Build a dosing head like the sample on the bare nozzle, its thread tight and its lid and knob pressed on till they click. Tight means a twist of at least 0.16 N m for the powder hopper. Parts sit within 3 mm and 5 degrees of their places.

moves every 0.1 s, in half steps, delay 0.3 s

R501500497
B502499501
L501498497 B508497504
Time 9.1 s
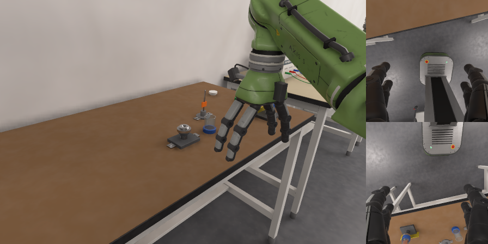C525 R606545391500600500413500451126t518426647i518574647m482574647r482426647e646509330 L536559358500600500587500549126t518574647i518426647m482426647r482574647e556519287

R501498502 B517494507
B526491510
B534489514
B541487517
B547484520
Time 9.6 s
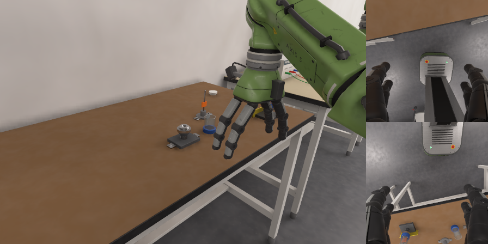C525 R604544394500600501413500450126t518426647i518574647m482574647r482426647e645509334 L535559360500600501587500550126t518574647i518426647m482426647r482574647e556519290

B552482522
B557482524
B560481524
B561480525
B561480526
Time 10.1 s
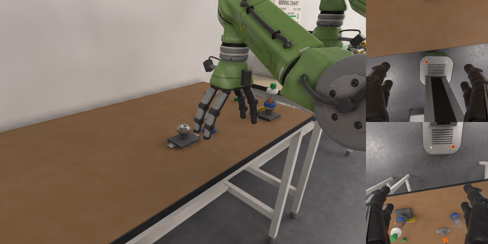C525 R592544420500600500417500444126t518426647i518574647m482574647r482426647e637508360 L525559381500600500583500556126t518574647i518426647m482426647r482574647e551519310

B561480526
B559481524
B555482523
B551483521
B546485519
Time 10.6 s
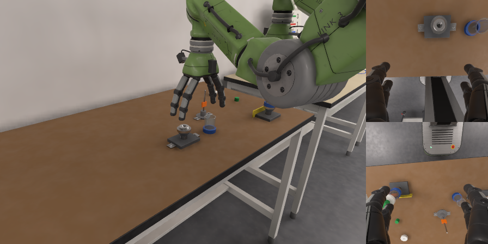C525 R572545452500600500423500437126t518426647i518574647m482574647r482426647e623508396 L509559407500600500577500563126t518574647i518426647m482426647r482574647e543519338

B539487516
B531489513
B523492510
R503498493 B515495507
B507498503
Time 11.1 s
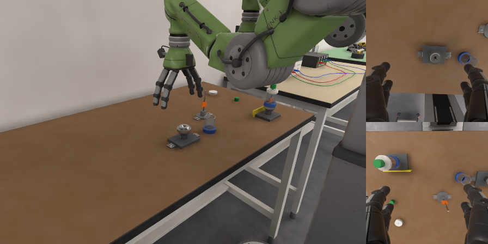C525 R556545475500600500427500431126t518426647i518574647m482574647r482426647e610508423 L496560425500600500573500569126t518574647i518426647m482426647r482574647e534519360

hold
hold
hold
hold
hold
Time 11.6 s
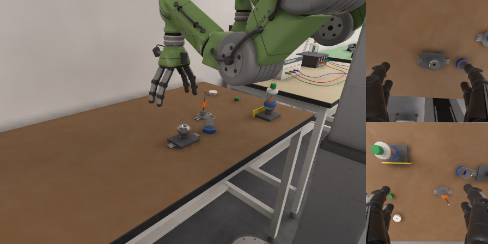C525 R552545479500600500429500430126t518426647i518574647m482574647r482426647e606508431 L493559429500600500571500570126t518574647i518426647m482426647r482574647e531519365

L499500503
hold
hold
hold
R483508491500480500500t500505500i500495500m500495500r500505500 L481498500500494500500
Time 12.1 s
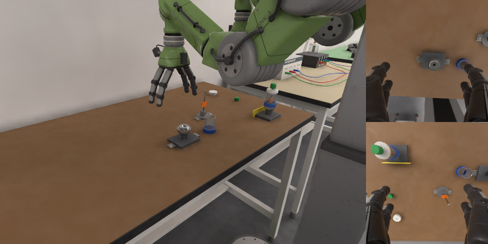C525 R552545479500600500429500430126t518426647i518574647m482574647r482426647e606509431 L493559429500600500571500570126t518574647i518426647m482426647r482574647e531519366

R461518489500458500500t500510500i500490500m500490500r500510500e483518518 L456500501500488500500e486490520
R434528484500434500500t500511500i500489500m500489500r500511500 L427500499500480500500e477486528
R415536479500416500500t500509500i500489500m500489500r500511500 L408500495500472500500e467494534
R405540471501404502500t500507500i500489500m500489500r500511500 L398500482501468502500
R405542462499398503500t500505500i500489500m500489500r500511500e454508521 L397498469501468502500
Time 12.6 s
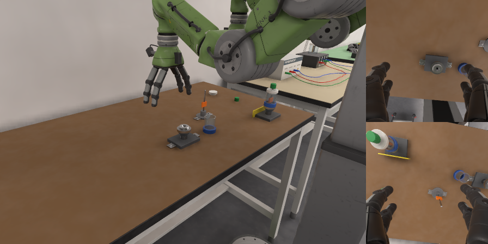C525 R546547477500600500445500417116t518434647i518566647m482566647r482434647e604510433 L487559429500600500567500574126t518574647i518426647m482426647r482574647e530518368

R412542450499396503500t500505500i500489500m500489500r500511500e456504512 L403498451501466502500
R426542439499396503500t500506500i500489500m500489500r500511500 L414498435499464503500
R466548427500396504500t500508500i500489500m500489500r500511500 L426498421499464503500
R505554420499394505500t500509500i500496500m500496500r500504500 L437498412499466503500
R529566429498398504500t500509500i500496500m500496500r500504500 L450498402498466501500
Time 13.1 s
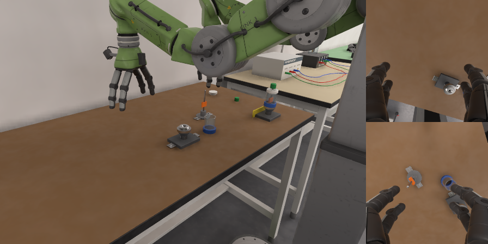C525 R522559468502600500532499405088t518445647i518549647m482549647r482451647e592513439 L460560421501600500542499591126t518574647i518426647m482426647r482574647e520517375

R533572445499408503500t500509500i500497500m500497500r500503500 L460498398498466501500
R525564464498428501500t500501500i500493499m500493499r500508499 L466500397498466501500
R515546479498452501500t500513498i500476495m500476495r500524495 L468500396498466501500
R507524491500476500500t500501500i500499500m500498500r500501500 L474500399498466501500
Rt500501500i500507501m500507501r500493501 L480500405498470501500
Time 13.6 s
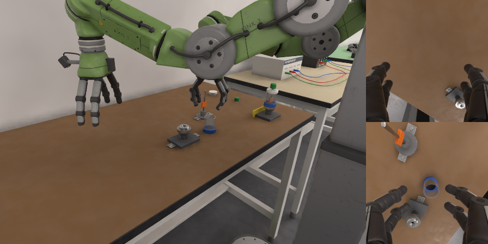C525 R524576450500600500594500467065t518459647i518540647m482540647r482460647e598518436 L445559396501600501511499599126t518574647i518426647m482426647r482574647e515517372

L488500426498476501500
Rt500499500 L494498448498484501500
R504500500 L501498474498492501500
L502498492
Rr500499500
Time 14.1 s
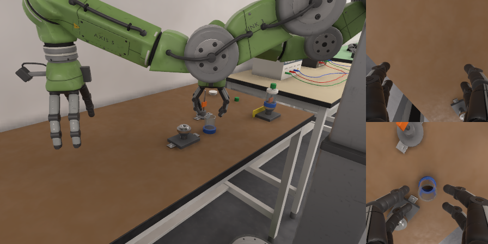C525 R524580449501600500598499483060t518462647i518538647m482538647r482463647e600519435 L438560373500600501484499599126t518574647i518426647m482426647r482574647e513517367

hold
hold
hold
R503498498 L504498500
hold
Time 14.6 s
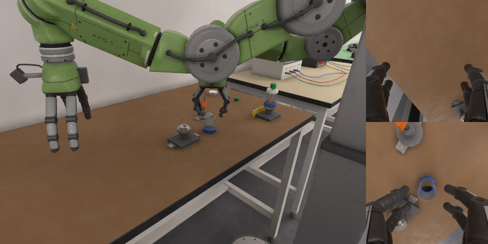C525 R525580449501600500598499482062t518461647i518539647m482539647r482461647e600519435 L438560370500600500482500598126t518574647i518426647m482426647r482574647e513517367

R504498500 L504496500
hold
hold
hold
R502516499t500506500i500494500m500494500r500506500
R500532500499500503500t500511500i500489500m500489500r500511500
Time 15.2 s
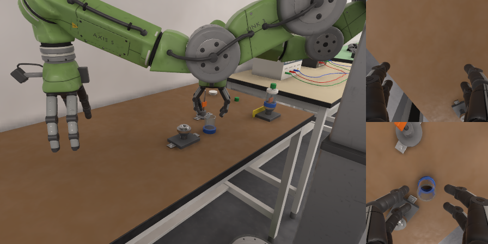C525 R525580448501600500598499482062t518461647i518539647m482539647r482461647e601519435 L439559370500600500482500598126t518574647i518426647m482426647r482574647e513517367

R500540500t500512500i500488500m500488500r500512500
R503540501t500512500i500488500m500488500r500512500
R504534500t500512500i500488500m500488500r500512500
R502522499t500503499i500496499m500496499r500504499
R502508499t500508497i500488496m500488496r500511496
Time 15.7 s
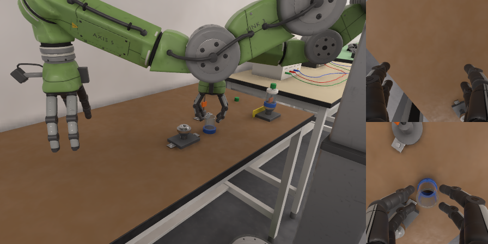C525 R525587448500600500598500482040t518473647i518528647m482528647r482472647e601522435 L439559370500600500482500598126t518574647i518426647m482426647r482574647e513517367

Rt500512495i500482493m500482493r500517493
Ri500484495m500484495r500516495
Rt500510497i500486496m500486496
Rm500487496r500514496
Ri500486495
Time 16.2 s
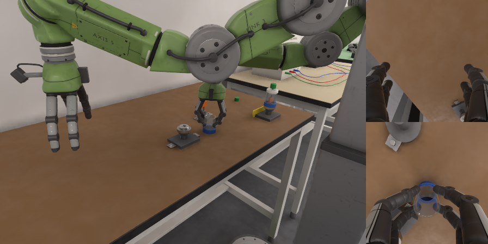C525 R525591448500600500598500482021t519482645i518518645m482518645r482481645e601523435 L439559370500600500482500598126t518574647i518426647m482426647r482574647e513517367

R502496499501498502500m500486495
R499482498501490502500
R494466494500476500500
R484462489500448500500
R475464482500422500500
R470468481500408500500t499511496i500485494m500485494r500515494
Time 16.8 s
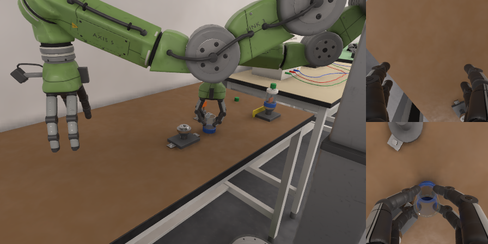C525 R524589448499600500599501485020t519482646i518518646m482518646r482482646e601523435 L439559370500600500482500598126t518574647i518426647m482426647r482574647e513517367

R469470479500402500500t499512495i500483493m500483493r500517493
R469470479500400500500t499514495i500480492m500481492r500519492
R468470477498400501500m500480492r500520492
R468474477498400501500i500480492
R467478476500400500500t500514494
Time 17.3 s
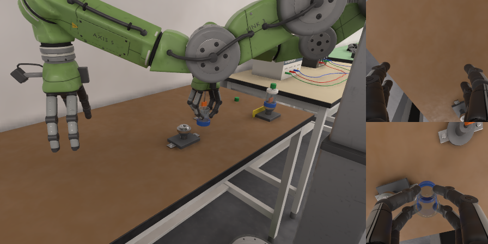C525 R518581444500600500585501552020t519482646i518518646m482518646r482482645e595518436 L439559370500600500482500598126t518574647i518426647m482426647r482574647e513517367

R467484473500400500500
R467488473498400501500
R473492470498404501500
R479494468500412500500
R486496473500430500500
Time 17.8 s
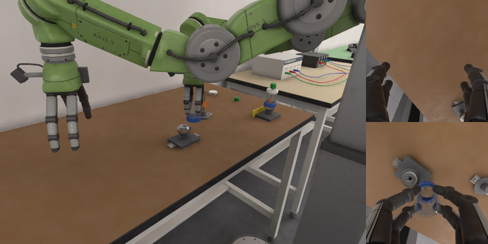C525 R508575438501600499508501600019t519483646i518518646m482518645r482482645e585513435 L439559370500600500482500598126t518574647i518426647m482426647r482574647e513517367

R490496480498450501500
R497498490499472503500
hold
Rt499511496i501483494m501483494r501516494
Rt499509496i501486495m501487495r501513495
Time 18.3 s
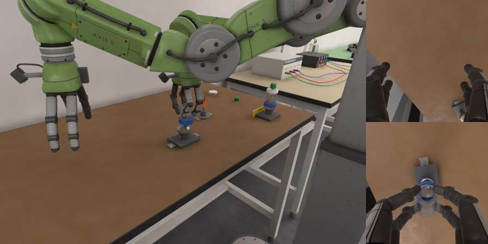C525 R502573430502600500441501581019t519483646i518518646m482518645r482482645e578509434 L438559370500600500482500598126t518574647i518426647m482426647r482574647e513517367

Ri501486495m501487495
R499504498t499509497i501486495m501486495r501513496
R496510498i501486495m501487495r501513496
R498512497
R499510498
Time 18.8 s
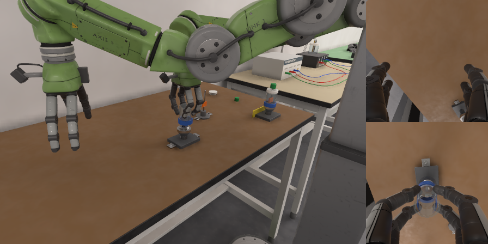C525 R502574430501600500437501578020t519482646i518518646m482518646r482482645e579509434 L439559370500600500482500598126t518574647i518426647m482426647r482574647e513517367

R502508499
R504508500499502503500
R504504500499510503500
R503500501500522500500
R503500501500542500500i501486495m501486495r501513495
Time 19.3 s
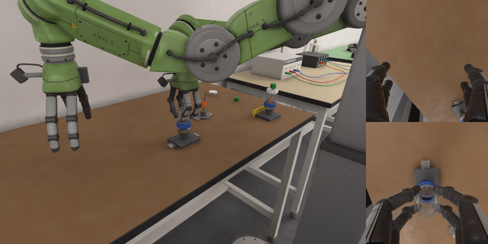C525 R501576430501600500437501578020t519482646i518518646m482518646r482482646e578511434 L438559370500600500482500598126t518574647i518426647m482426647r482574647e513517367

R503500501500564500500i501486495m501486495r501513495
R503500501500588500500i501486495m501487495r501514495e500504500
R503500501500606500500t499511496i501485495m501485495r501515495
R503500501500616500500t499512495i501483493m501483493r501517493
R503500501500618500500t499514494i501481492m501481492r501519492
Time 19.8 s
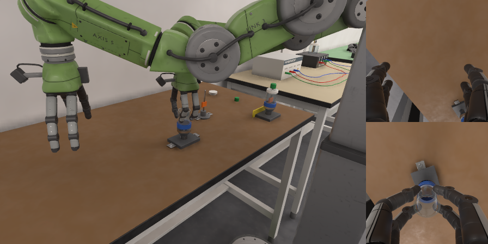C525 R501577430500600499464501593020t519482646i518518646m482518646r482482646e578512434 L439559370500600500482500598126t518574647i518426647m482426647r482574647e513517367

R503500501500618500500t499515494i501480492m501480492r501520492 L503498501
R504500502501618502500i501480492m501480492r501520492
R504500502500618500500i501480492m501480492r501520492
R504500502500618500500
R504500502502618499500
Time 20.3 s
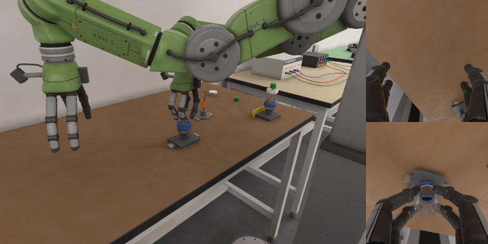C525 R501577430500600499563501578019t519483646i518518645m482518645r482482646e578516434 L438559370500600500482500598126t518574647i518426647m482426647r482574647e513516367

R504500502502618499500
R504500502500618500500
R505500501500618500500
R505500501500618500500
R505500501500618500500e497504499
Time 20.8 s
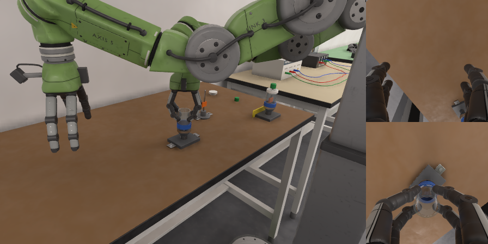C525 R501577430500600500598500480019t519483646i518517645m482518645r482482646e578520434 L438559370500600500482500598126t518574647i518426647m482426647r482574647e513516367

R505500501500618500500
R504500500500618500500
R504500500500620500500
R504500500500618500500
R504500500500618500500
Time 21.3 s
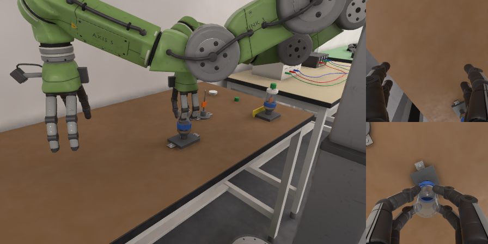C525 R501577430500600501527501404019t519483646i518517645m482518646r482482646e578523434 L438559370500600500482500598126t518574647i518426647m482426647r482574647e513516367

R504500500498618501500
R504500500498618501500
R504500500499618498500
R503500498499618498500
R502500499500618500500
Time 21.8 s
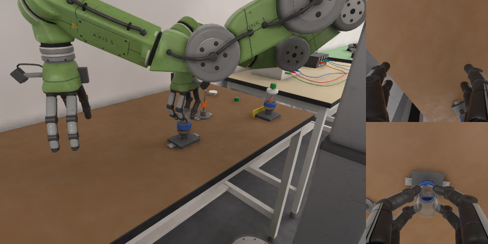C525 R501577430500600500427500432019t519483646i518518646m482518646r482482646e577527434 L438559370500600500482500598126t518574647i518426647m482426647r482574647e513516367

R502500499500618500500
R503500501500610500500
R503500501500570500500
hold
hold
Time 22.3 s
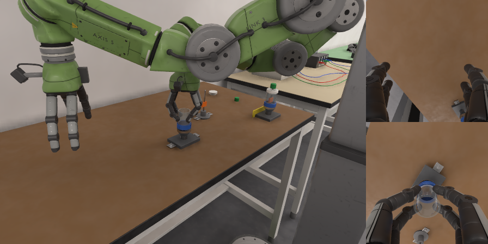C525 R501577430501600500406501534019t519483646i518518646m482518646r482483645e576530434 L439559370500600500482500598126t518574647i518426647m482426647r482574647e513516367

hold
R502500499500496500500t500507497i501490496m501490496r501510496
R502500499500494500500t499500500i500499500m500499500r500501500
Rt500499500i500501500m500501500r500499500
R502500499500496500500t500499500i500501500m500501500r500499500
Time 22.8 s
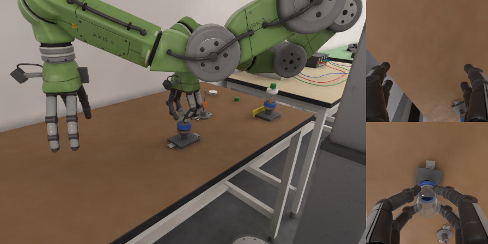C525 R501577430500600499421501561019t519483646i518518646m482518646r482483646e576531434 L438559370500600500482500598126t518574647i518426647m482426647r482574647e513516367

R503500501500496500500t500498500i500502500m500502500r500499500
R503500501501492502500t500497500i500502500m500503500r500498500
R503500501501480502500t499493500i500506500m500506500r500494500
R504500500500462500500t499493500i500507500m500506500r500493500
R504498500500430500500t500496500i500504500r500495500
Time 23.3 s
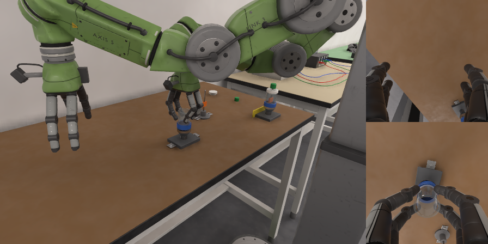C525 R501577430501600499418501558024t519480646i518520646m482520646r482480646e576531434 L438559370500600500482500598126t518574647i518426647m482426647r482574647e513516367

R503498501500402500500i500502501m500502501r500498501
R503500501500390500500
R503498501500388500500
R503498501500388500500
R502498499500388500500
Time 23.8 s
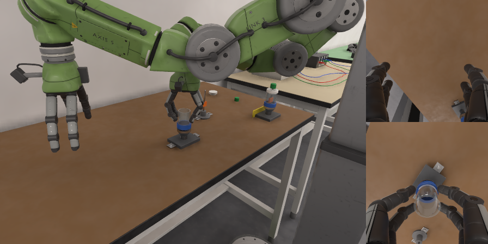C525 R501578430500600500401500511038t519473646i518527646m482527646r482473646e577530434 L438559370500600500482500598126t518574647i518426647m482426647r482574647e513516367

R502498499500388500500
R504500500500388500500
R503500501500388500500
R503498501500388500500
R503498501500388500500
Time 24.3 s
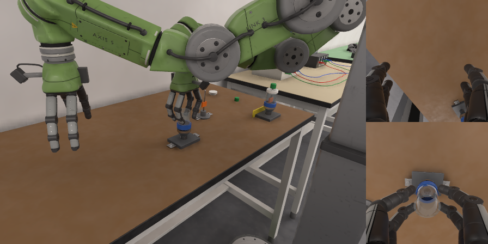C525 R501578430500600500440500420038t519473646i518527647m482527647r482473647e577528434 L438559370500600500482500598126t518574647i518426647m482426647r482574647e513516367

R502498499500388500500
R502500499500388500500
R503500501500388500500
R503498501500388500500
R504498500500388500500
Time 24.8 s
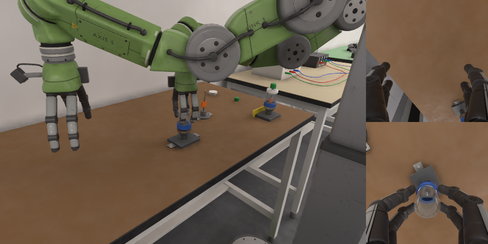C525 R501578430500600500539500408038t519473646i518527647m482527647r482473647e578525434 L438559370500600500482500598126t518574647i518426647m482426647r482574647e513516367

R503498498500388500500
R503500501501388502500
R503500501498388501500
R503498501498388501500
R503498501500388500500
